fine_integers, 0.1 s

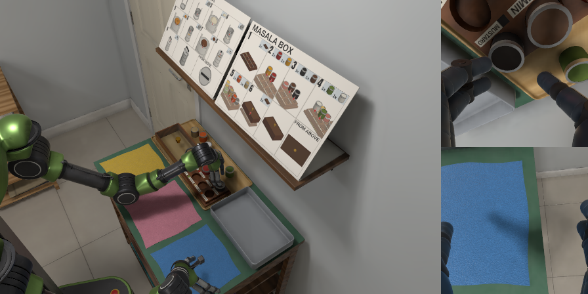R 598 -163 133, 53 21 -82, 37 -93 0, 126, tips 0 -75 146, 12 74 147, -12 74 147. L 751 281 91, 22 -10 -97, 41 91 0, 46, tips 0 32 145, 12 -31 146, -12 -31 146. Base. Camera 554 -700 1343, 14 68 -72, 98 -20 0
59770,-16267,13333,-28417,-5406,-8935,12610,0,-7486,14559,1151,7365,14673,-1151,7364,14674,75087,28132,9131,6114,28353,-747,4641,0,3248,14538,1151,-3081,14612,-1151,-3125,14625,0,0,0

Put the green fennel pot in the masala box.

59780,-16262,13323,-28418,-5407,-8933,12610,0,-7483,14560,1151,7361,14675,-1152,7361,14675,77224,31106,9343,4563,28455,-620,4686,0,3198,14541,1151,-3112,14612,-1151,-3081,14625,0,0,0
